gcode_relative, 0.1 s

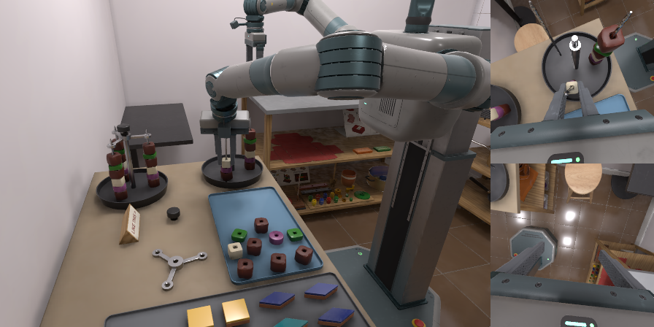R 408 -444 237, 0 0 -100, 0 -100 0, 128. L 612 -17 80, -7 -32 -94, -97 24 0, 26. Base. Camera 775 837 496, -23 -87 -44, -97 25 1

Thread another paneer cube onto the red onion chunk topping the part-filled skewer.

T2 G91 G1 X0.1 Y0.0 Z1.9 A0.2 B0.0 C0.0 S36.2
